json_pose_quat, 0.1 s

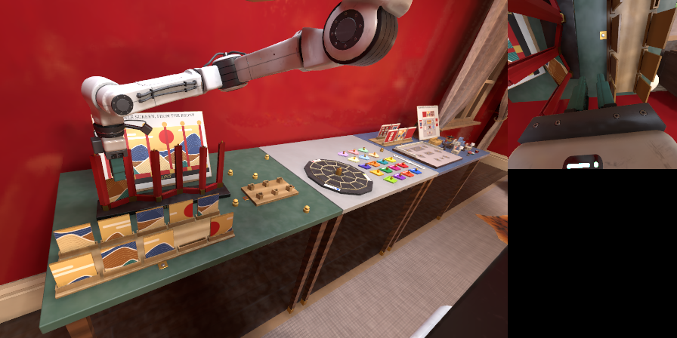R 654 447 190, 0 -1 -100, -99 -11 0, 20. Base. Camera -22 456 570, 72 -51 -47, -52 -85 13
{"arm": {"position": [0.654, 0.447, 0.190], "rotation": [0.002, 0.745, -0.667, 0.004], "gripper": 0.020}, "base": [0.000, 0.000, 0.000]}

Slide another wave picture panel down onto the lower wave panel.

{"arm": {"position": [0.617, 0.463, 0.157], "rotation": [-0.002, 0.727, -0.687, -0.001]}}
